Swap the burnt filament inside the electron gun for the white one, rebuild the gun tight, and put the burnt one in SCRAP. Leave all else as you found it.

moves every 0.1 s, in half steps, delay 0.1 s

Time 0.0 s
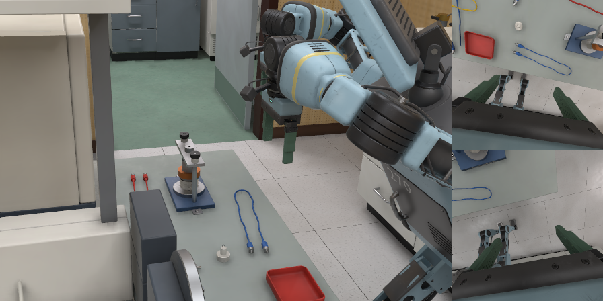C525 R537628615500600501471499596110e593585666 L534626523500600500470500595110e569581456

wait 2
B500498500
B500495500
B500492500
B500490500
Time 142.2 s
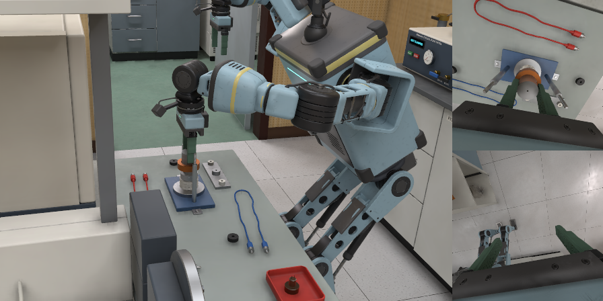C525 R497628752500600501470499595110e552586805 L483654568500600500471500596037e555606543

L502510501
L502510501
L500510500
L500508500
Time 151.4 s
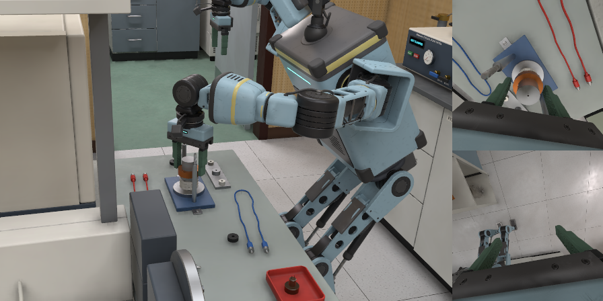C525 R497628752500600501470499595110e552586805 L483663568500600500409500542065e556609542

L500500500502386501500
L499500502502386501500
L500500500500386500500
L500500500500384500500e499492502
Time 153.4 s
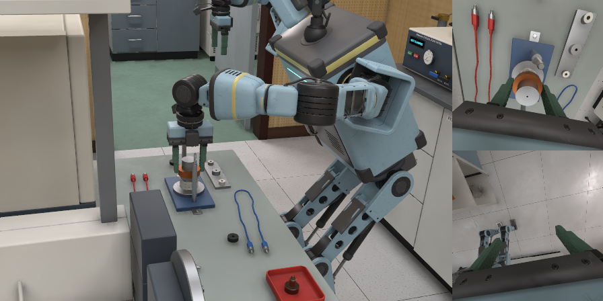C525 R497628752500600501470499595110e552586805 L483663568500600500597500523056e556603544

hold
L500498500500500500490
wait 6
L500498500500548500500
L500498500500594500500
L500498500500612500500e501504498
L500498500500614500500
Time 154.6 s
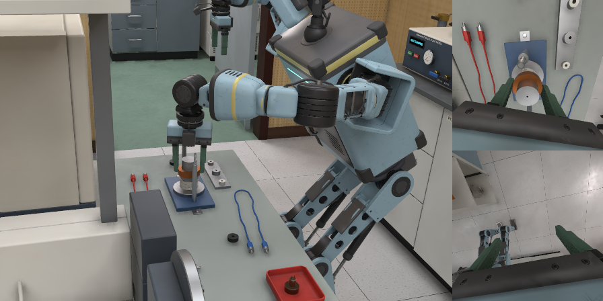C525 R497628752500600501470499595110e552586805 L483663568500600500599500489055e556604543

L500498500500614500500
L500498500500614500500
L500498500500614500500e497502501
L500498500498614499500
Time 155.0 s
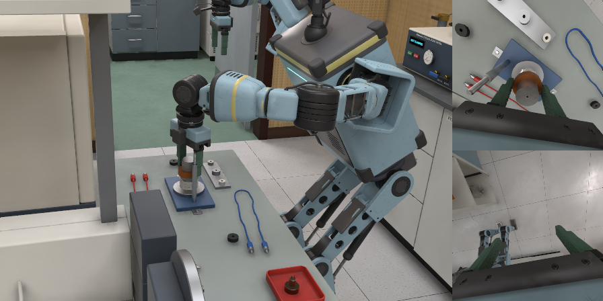C525 R497628752500600501470499595110e552586805 L483663568500600500558500418055e556606543

L500498500498614499500
L500498500498614499500
L500498500497614501500
L500498500499612502500e500502500
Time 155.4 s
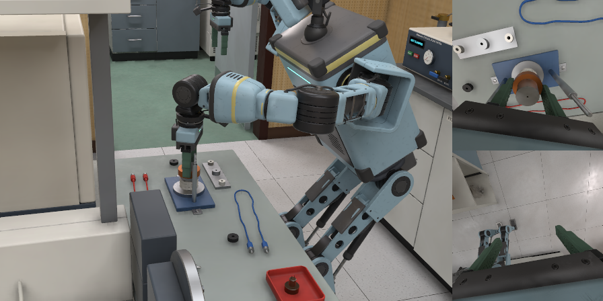C525 R497628752500600501470499595110e552585805 L483663568500600501476501403055e556607543

L499498502499614502500
L499498502499616502500
L499498502499614502500
L499498502499614502500e501500498
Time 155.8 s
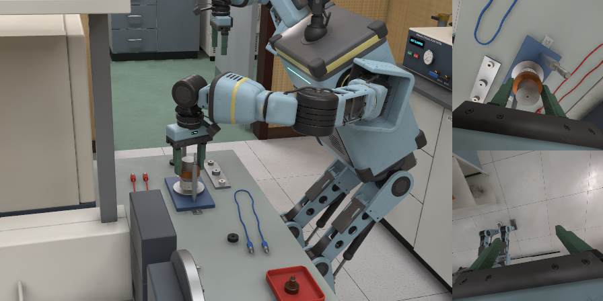C525 R497628752500600501470499595110e552585805 L483663568501600500411501454055e556609543

L499498502499614502500
L501498503499614502500
L502498501499614502500
L502498501500614500500e504502498
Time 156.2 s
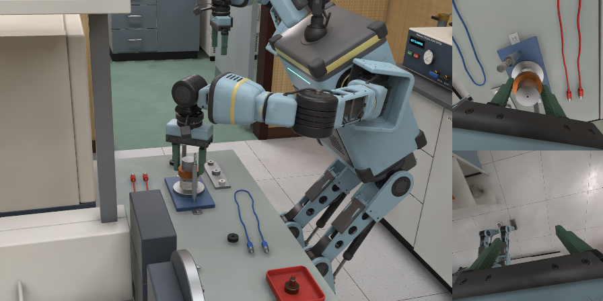C525 R497628752500600501470499595110e552586805 L483663568500600500407500536055e555609543

L502498501500614500500
L502498501500614500500
L502498501500614500500
L502498501500606500510e500496500
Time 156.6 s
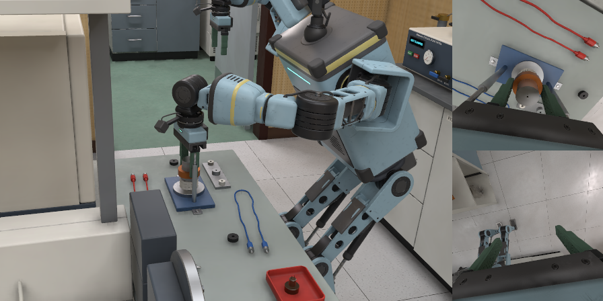C525 R497628752500600501470499595110e552586805 L483663568500600500466500594055e555611542

L502498501500568500500
L502498501500518500500
L501500498500458500500
L500500500500410500500
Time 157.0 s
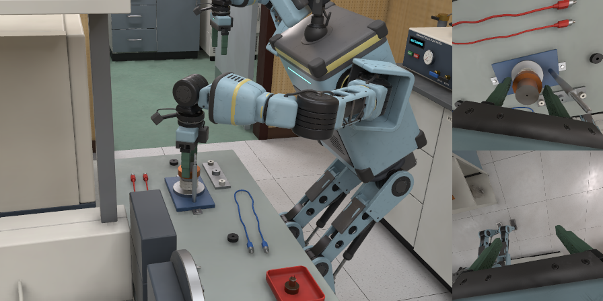C525 R497628752500600501470499595110e552585805 L483663568500600500515500599065e556610542

L500500500500390500500
L500500500500388500500
L500500500502384501500e500492500
L500500500502386501500
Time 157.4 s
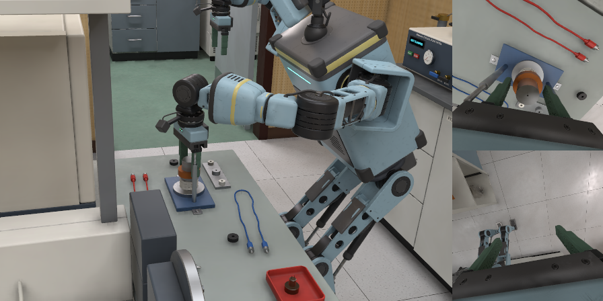C525 R497628752500600501470499595110e552585805 L483663568500600500444500583065e556610542

L500500500500386500500
L500502500500386500500
L500500500502386501500
L500500500502386501500e501492498
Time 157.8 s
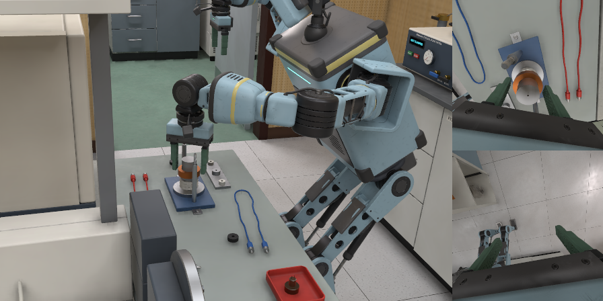C525 R497628752500600501470499595110e552585805 L483663568500600500401500512065e556609543

L500500500500386500500
L500500500500386500500
L500500500500386500500
L500500500502386501500e501490503
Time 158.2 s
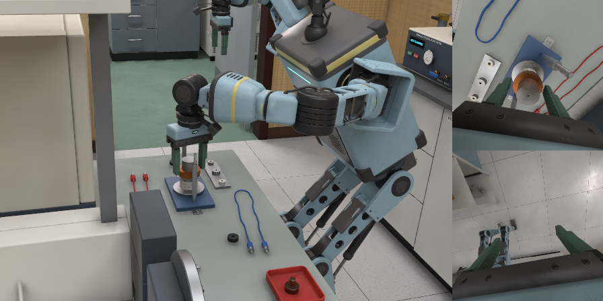C525 R497628752500600501470499595110e552585805 L483663568500600500426500433065e556608543

L500500500502386501500
L500498500500386500500
L500500500500386500500
L500500500500386500500e502492501
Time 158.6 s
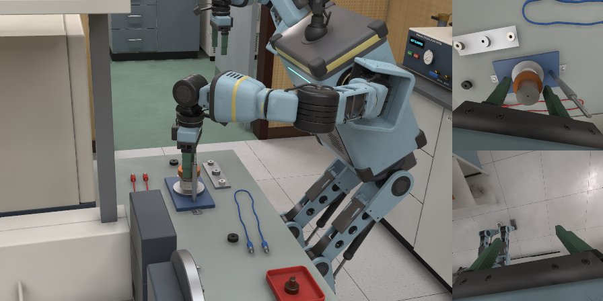C525 R497628752500600501470499595110e552585805 L483663568500600500501500400065e556607543

L500500500500386500500
L500500500500386500500
L500500500502386501500e502490501
L500500500502386501500
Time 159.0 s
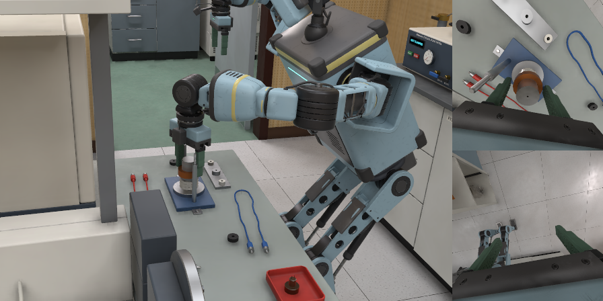C525 R497628752500600501470499595110e552585805 L483663568500600500576500435065e556605543

L500498500500386500500
L500498500500394500484
L500500500500434500500
hold
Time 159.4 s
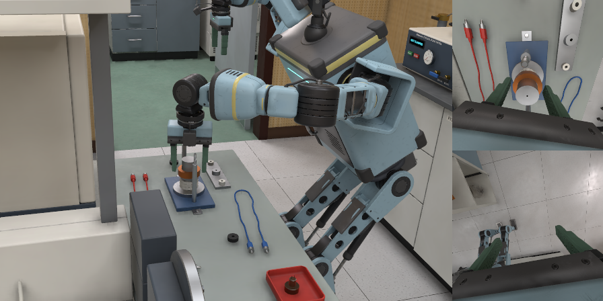C525 R497628752500600501470499595110e552586805 L483663568500600500599500513064e556604543

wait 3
L500502500500500500490
hold
hold
L500502500500548500500
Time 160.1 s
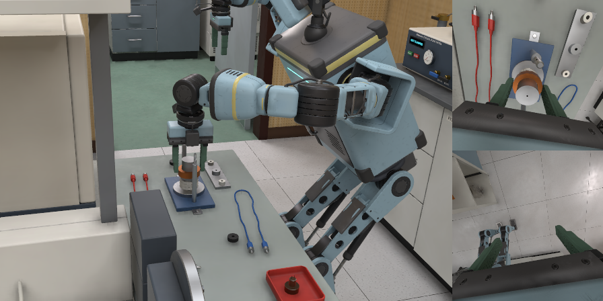C525 R497628752500600501470499595110e552586805 L483663568500600500597500523057e556604543

L500502500500594500500e500500500
L500502500500614500500
L500502500498616499500
L500502500498614499500
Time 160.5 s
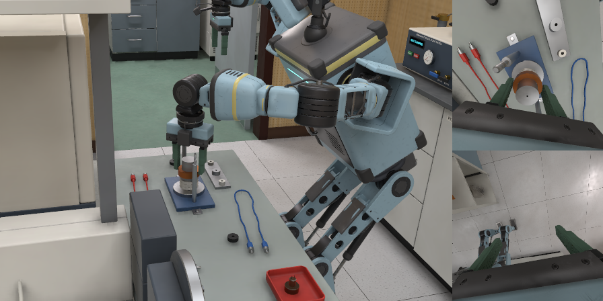C525 R497628752500600500470499595110e552586805 L483663568500600500591500458057e556604543

L500502500498614499500
L500502500498614499500
L500502500498614499500e497504501
L500502500498614499500
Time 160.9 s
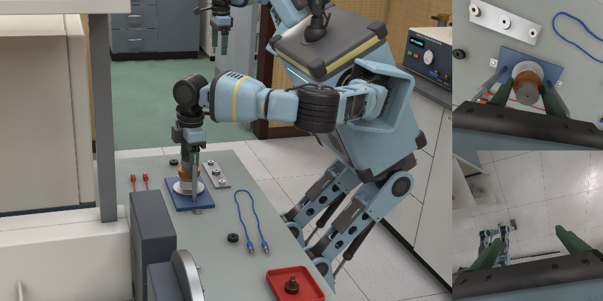C525 R497628752500600501470499595110e552586805 L483663568500600501528501404057e556607543

L500502500498612499500
L500502500497614501500
L500502500497616501500e498502499
L500502500497616501500
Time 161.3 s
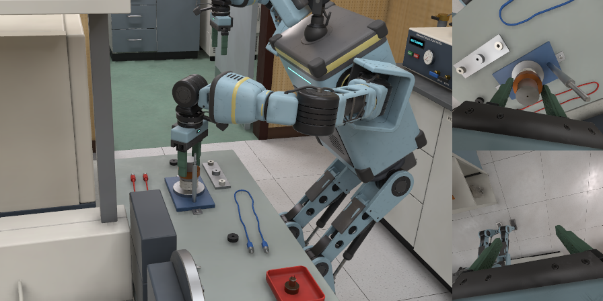C525 R497628752500600501470499595110e552585805 L483663568500600501447501415057e556608543

L500502500497614501500
L500502500497612501500
L500502500499614502500e501502498
L500502500499614502500
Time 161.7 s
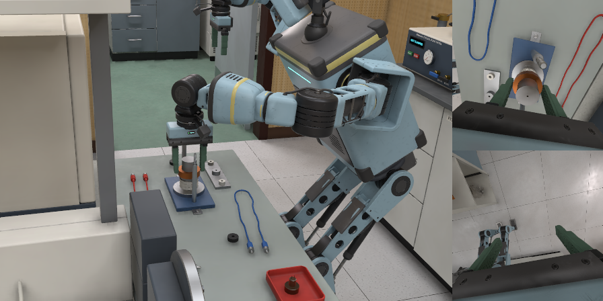C525 R497628752500600501470499595110e552585805 L483663568501600500401501484057e555609543

L500502500499614502500
L500502500501614503500
L502502501501614503500e502504497
L502502501502614501500
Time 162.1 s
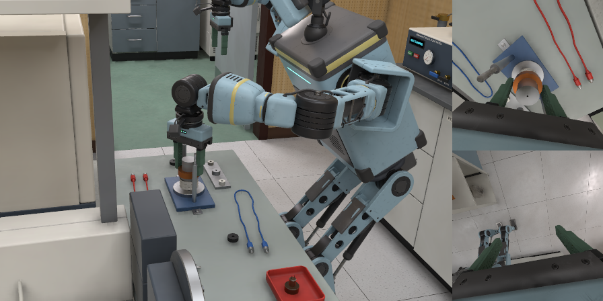C525 R497628752500600501470499595110e552585805 L483663568501600499423501564057e555610543

L502502501502614501500
L502502501502614501500
L502502501500606500510e504500498
L502502501500568500509
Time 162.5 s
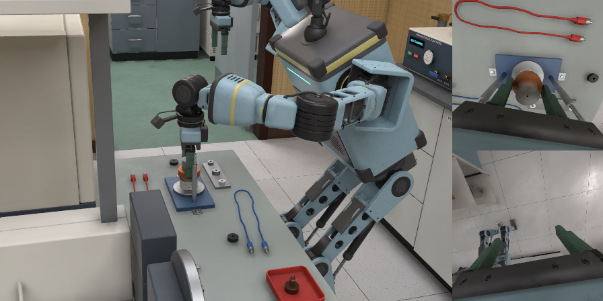C525 R497628752500600501470499595110e552586805 L483663568500600499496501600058e555611542

L500500500502518501500
L500498500503458499500
L500498500501410498500
L499500502500388500500
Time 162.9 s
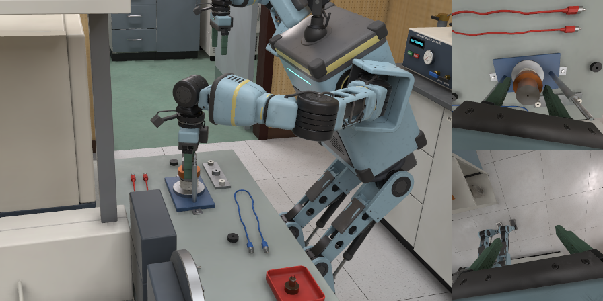C525 R497628752500600501470499595110e552586805 L483663568500600500493500600066e556611542

L498500499500386500500e499492502
L500500500502384501500
L500500500502386501500
L500502500500384500500
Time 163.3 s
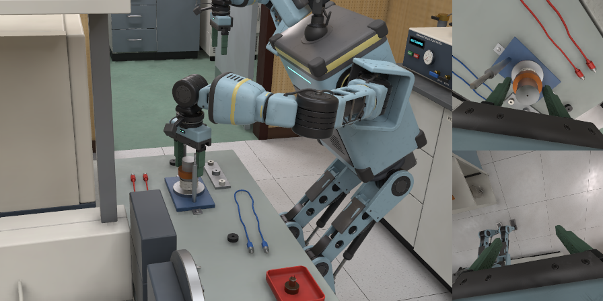C525 R497628752500600501470499595110e552585805 L483663568500600500420500561066e556609543

L500498500500384500500e500492500
L500498500500384500500
L500500500500384500500
L500500500500386500500
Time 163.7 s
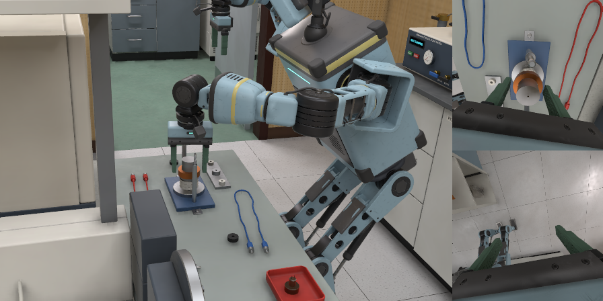C525 R497628752500600501470499595110e552586805 L483663568500600500402500479066e556609543

L500502500500386500500e501492498
L500500500500386500500
L500500500500384500500
Re501500498 L500502500500384500500e502492501
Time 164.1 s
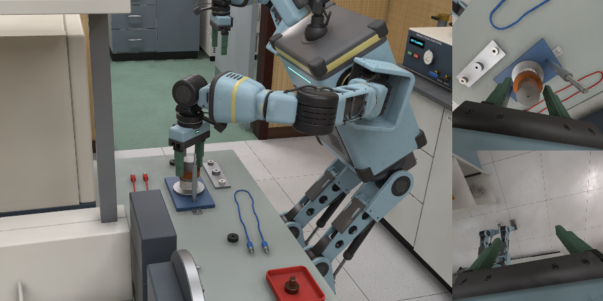C525 R497628752500600501470499595110e552585805 L483663568500600500452500412066e556608543

L500500500502384501500
L500498500501386503500
L500498500500384500500
L500500500500384500500e498488503
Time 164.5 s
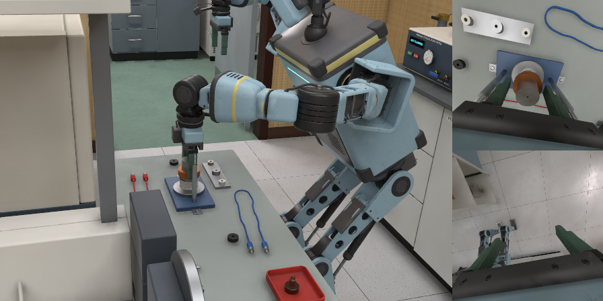C525 R497628752500600501470499595110e552585805 L483663568499600500535500406066e556607543

L500500500500384500500
L500500500500386500500
L500500500500394500483
L500500500500434500500
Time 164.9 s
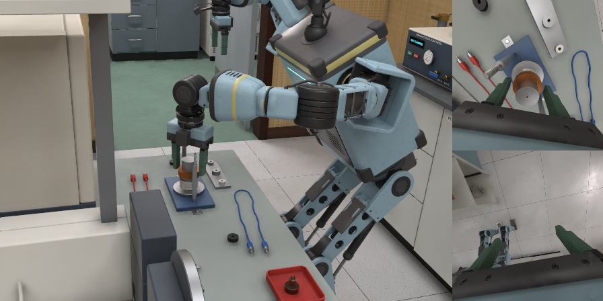C525 R497628752500600501470499595110e552585805 L483663568500600500594500465066e556605543

hold
hold
hold
hold
L500500500500500500490
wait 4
L500502500
hold
hold
L500502500500548500500
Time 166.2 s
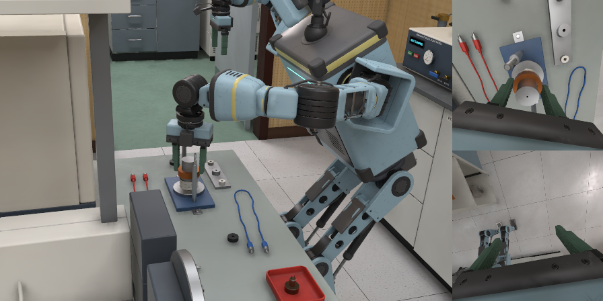C525 R497628752500600501470499595110e552585805 L483663568500600500599500484055e556605543

L500502500500598500500
L500502500500616500500e501506498
L500502500500618500500
L500502500498620499500
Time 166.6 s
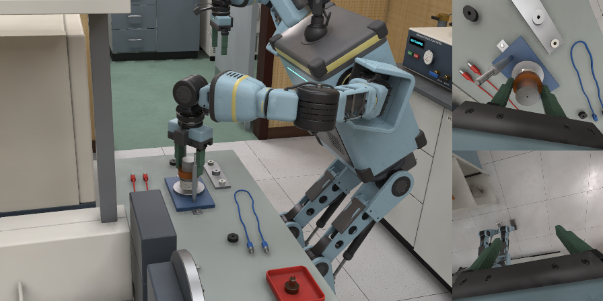C525 R497628752500600501470499595110e552585805 L483663568500600500574500433055e556606543

L500502500498620499500e497506501
L500502500498618499500
L500502500498620499500
L500502500497620501500e500502500
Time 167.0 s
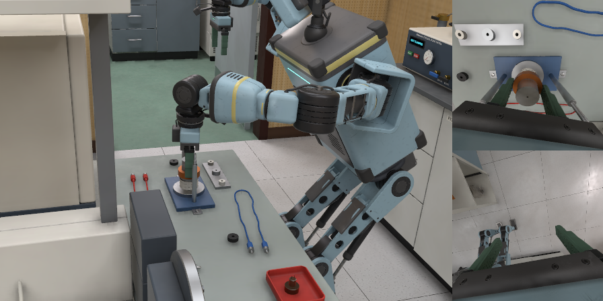C525 R497628752500600501470499595110e552585805 L483663568500600501495501400055e556607543

L500502500497618501500
L499502502497618501500
L499502502497618501500
L499502502499620502500e498500499
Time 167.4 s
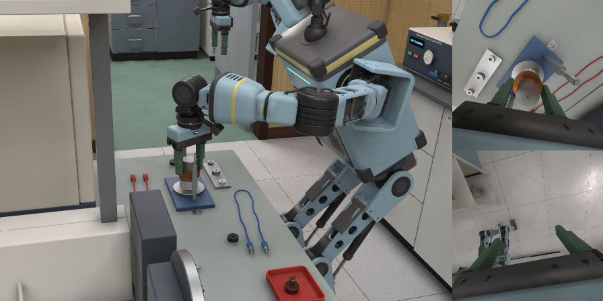C525 R497628752500600501470499595110e552585805 L483663568500600501420501441055e556608543

L499502502499614502500
L499502502499586502500
L500502500499556502500
L502502501499544502500
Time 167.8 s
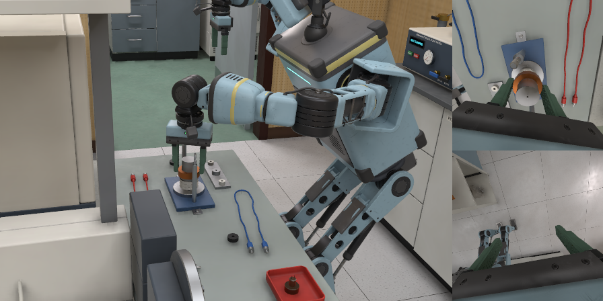C525 R497628752500600501470499595110e552585805 L483663568501600500401501515055e555609543

L502502501500540500500
L501502503502538501500
L501502503502538501500
L502502501502540501500
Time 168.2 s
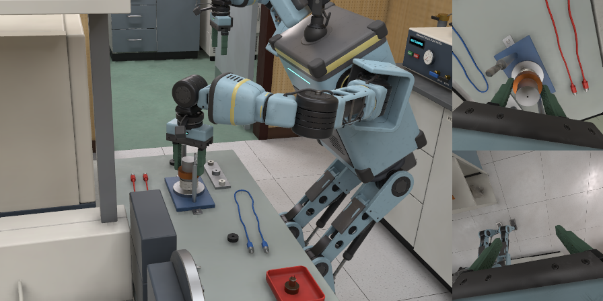C525 R497628752500600501470499595110e552585805 L483663568500600500410500544055e555610543

L502502501500540500500
L502502501500540500500
L502502501500538500500
L502502501500530500500
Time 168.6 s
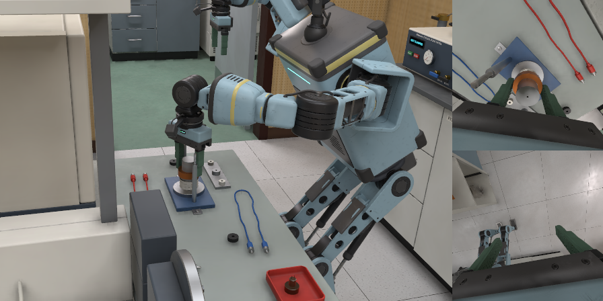C525 R497628752500600501470499595110e552585805 L483663568500600500427500568055e555610542

L500500500500500500500
hold
hold
hold
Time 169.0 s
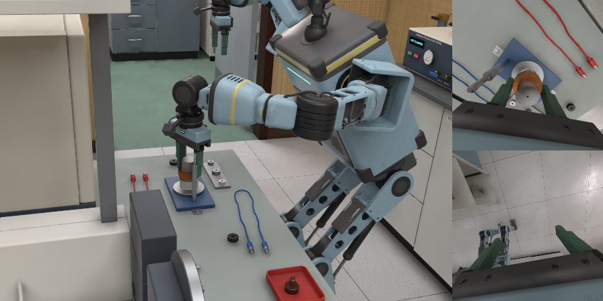C525 R497628752500600501470499595110e552585805 L483663568500600500431500572056e555611542

hold
L500500500500502500500
L500500500500516500500
L500500500500530500500
L500500500500530500500
L502500501500518500510
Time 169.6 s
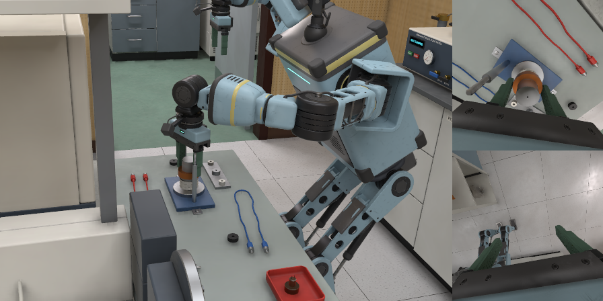C525 R497628752500600501470499595110e552585805 L483663568500600500436500577057e555611542

L502500501500510500509
hold
hold
hold
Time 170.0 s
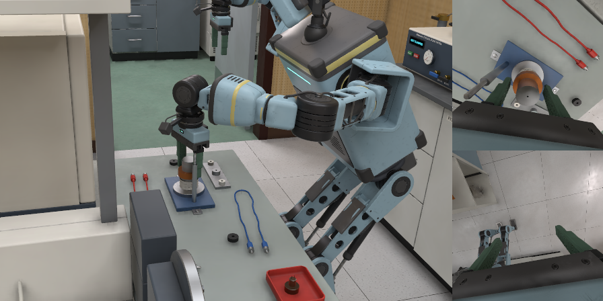C525 R497628752500600501470499595110e552585805 L483663568500600500442500581066e556611542

hold
L500484500500504500500
L500466500500508500500
L500454500500512500500
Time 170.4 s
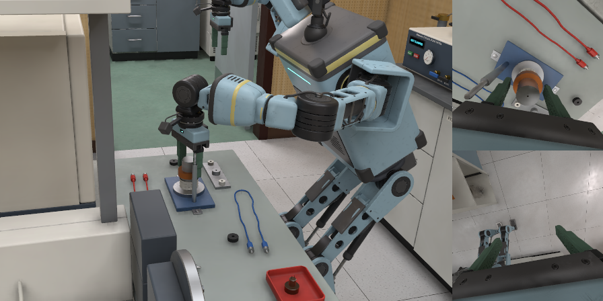C525 R497628752500600501470499595110e552585805 L483662568500600500443500582066e556611542

L500450500501512498500
L501440503500510500500
L502430504500510500475
L507430511500508500500
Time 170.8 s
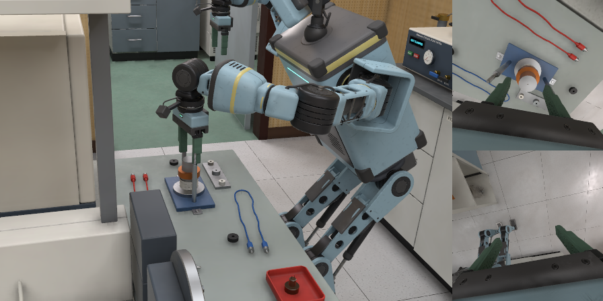C525 R497628752500600501470499595110e552585805 L483651568500600500450500587066e555606543

L514440520500508500500e503466506
L522468534500508500500
L529502545500506500500
L535538555500508500500
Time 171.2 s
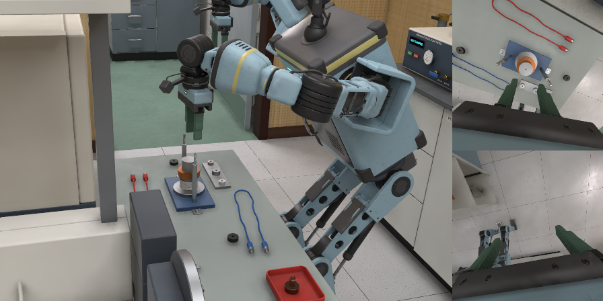C525 R497628752500600501470499595110e552585805 L486639573500600500456500590041e556600544

L538564562500510500500
L540580563500512500500
L538588562501512498500
L533588554501512498500
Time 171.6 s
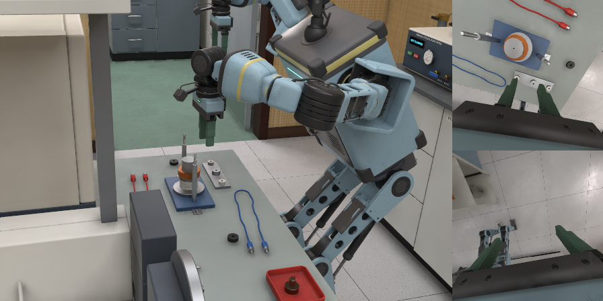C525 R497628752500600501470499595110e552585805 L494651586500600500463500593041e557605542

L526580543500510500500e493530500
L519564527500508500500e495522501
L510546515e498518499
L503524506e501508498
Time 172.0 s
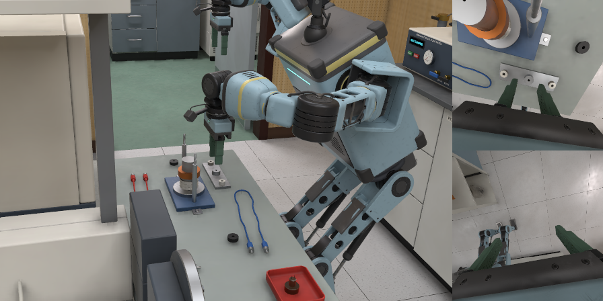C525 R497628752500600501470499595110e552585805 L500668595500600500470500595041e556612542

hold
L500500500500502500500
hold
hold
